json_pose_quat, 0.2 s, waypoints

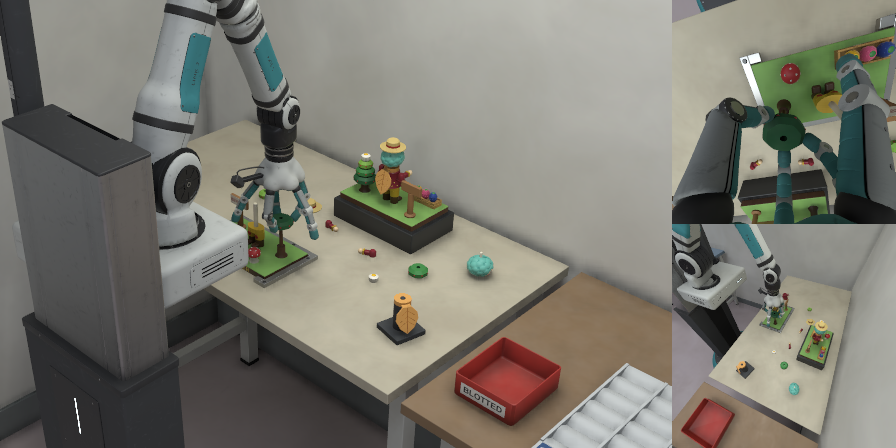R 420 75 106, 0 0 -100, 93 36 0, 49, tips 0 -32 146, 91 -29 145, 19 26 146, -19 27 147, -90 -30 145. Base. Camera -848 -1222 1176, 64 57 -51, 67 -74 2
{"arm": {"position": [0.420, 0.075, 0.106], "rotation": [0.001, 0.568, 0.823, -0.002], "gripper": 0.049, "thumb": [0.000, -0.032, 0.146], "index": [0.091, -0.029, 0.145], "middle": [0.019, 0.026, 0.146], "ring": [-0.019, 0.027, 0.147], "little": [-0.090, -0.030, 0.145]}, "base": [0.000, 0.000, 0.000]}

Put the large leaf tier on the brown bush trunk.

{"arm": {"position": [0.420, 0.075, 0.101], "gripper": 0.034, "thumb": [0.000, -0.024, 0.143], "middle": [0.014, 0.021, 0.144], "ring": [-0.014, 0.020, 0.144]}}
